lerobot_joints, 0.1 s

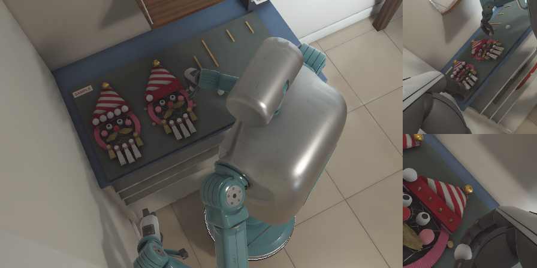R joints 10 9 -27 110 -18 -88 51, 441 -175 68, 0 0 -100, 91 -42 0, 21, tips 15 28 124, 24 65 125, 6 64 125. L joints -41 34 78 140 102 -98 -37, 180 409 281, 0 0 -100, -77 64 0, 96, tips 15 12 123, 21 -106 124, 4 -106 125. Torso joints 368. Base. Camera -78 497 1553, 23 -32 -92, -84 -55 -2
{"right_j1.pos": 10.4, "right_j2.pos": 9.4, "right_j3.pos": -27.1, "right_j4.pos": 110.2, "right_j5.pos": -18.3, "right_j6.pos": -88.1, "right_j7.pos": 50.6, "right_grip.pos": 22, "right_thumb_x.pos": 15.2, "right_thumb_y.pos": 28.0, "right_thumb_z.pos": 124.2, "right_index_x.pos": 23.8, "right_index_y.pos": 64.6, "right_index_z.pos": 125.4, "right_middle_x.pos": 6.0, "right_middle_y.pos": 64.0, "right_middle_z.pos": 125.0, "left_j1.pos": -40.8, "left_j2.pos": 33.6, "left_j3.pos": 77.6, "left_j4.pos": 139.7, "left_j5.pos": 101.7, "left_j6.pos": -98.3, "left_j7.pos": -36.9, "left_grip.pos": 100, "left_thumb_x.pos": 15.2, "left_thumb_y.pos": 12.0, "left_thumb_z.pos": 123.1, "left_index_x.pos": 21.2, "left_index_y.pos": -105.7, "left_index_z.pos": 124.2, "left_middle_x.pos": 4.1, "left_middle_y.pos": -106.2, "left_middle_z.pos": 125.3, "t1.pos": 367.7, "forward.pos": 0.0, "left.pos": 0.0, "turn_left.pos": 0.0}

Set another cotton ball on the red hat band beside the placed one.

{"right_j1.pos": 22.2, "right_j2.pos": 5.5, "right_j3.pos": -34.2, "right_j4.pos": 96.9, "right_j5.pos": -19.1, "right_j6.pos": -92.1, "right_j7.pos": 62.3, "right_grip.pos": 6, "right_thumb_x.pos": 15.9, "right_thumb_y.pos": 35.2, "right_thumb_z.pos": 122.8, "right_index_x.pos": 23.7, "right_index_y.pos": 60.8, "right_index_z.pos": 124.5, "right_middle_x.pos": 6.0, "right_middle_y.pos": 60.3, "right_middle_z.pos": 123.4, "left_j1.pos": -40.8, "left_j2.pos": 33.6, "left_j3.pos": 77.6, "left_j4.pos": 139.6, "left_j5.pos": 101.8, "left_j6.pos": -98.3, "left_j7.pos": -36.9, "left_grip.pos": 100, "left_thumb_x.pos": 15.2, "left_thumb_y.pos": 12.0, "left_thumb_z.pos": 123.1, "left_index_x.pos": 21.2, "left_index_y.pos": -105.7, "left_index_z.pos": 124.2, "left_middle_x.pos": 4.1, "left_middle_y.pos": -106.2, "left_middle_z.pos": 125.3, "t1.pos": 367.3, "forward.pos": 0.0, "left.pos": 0.0, "turn_left.pos": 0.0}
